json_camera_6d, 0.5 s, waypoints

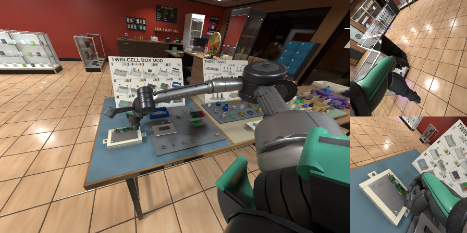R -187 48 527, -13 78 61, -60 -55 58, 0, tips 17 36 106, 19 55 108, 7 44 72, -10 41 65, -21 40 58. L -550 45 29, -9 81 59, 95 25 -20, 96, tips 15 12 123, 21 -106 124, 4 -106 125, -13 -107 122, -28 -104 102. Base. Head -40 30. Camera 400, 9 -81 -59
{"right": {"position": [-0.187, 0.048, 0.527], "rotation": [-0.788, 0.296, -0.540, -0.603, -0.553, 0.576], "gripper": 0.000, "thumb": [0.017, 0.036, 0.106], "index": [0.019, 0.055, 0.108], "middle": [0.007, 0.044, 0.072], "ring": [-0.010, 0.041, 0.065], "little": [-0.021, 0.040, 0.058]}, "left": {"position": [-0.550, 0.045, 0.029], "rotation": [0.306, -0.538, 0.786, 0.948, 0.250, -0.198], "gripper": 0.096, "thumb": [0.015, 0.012, 0.123], "index": [0.021, -0.106, 0.124], "middle": [0.004, -0.106, 0.125], "ring": [-0.013, -0.107, 0.122], "little": [-0.028, -0.104, 0.102]}, "base": [0.000, 0.000, 0.000], "head": [-0.704, 0.522]}

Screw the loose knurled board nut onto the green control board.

{"right": {"position": [-0.188, 0.050, 0.527], "rotation": [-0.787, 0.297, -0.541, -0.603, -0.552, 0.576], "gripper": 0.005, "thumb": [0.017, 0.032, 0.106], "index": [0.018, 0.061, 0.108], "middle": [0.007, 0.043, 0.074], "ring": [-0.010, 0.040, 0.066], "little": [-0.021, 0.039, 0.060]}, "left": {"position": [-0.551, 0.046, 0.029], "rotation": [0.306, -0.538, 0.785, 0.948, 0.250, -0.198], "gripper": 0.096, "thumb": [0.015, 0.012, 0.123], "index": [0.021, -0.106, 0.124], "middle": [0.004, -0.106, 0.125], "ring": [-0.013, -0.107, 0.122], "little": [-0.028, -0.104, 0.102]}, "base": [0.000, 0.000, 0.001], "head": [-0.694, 0.525]}
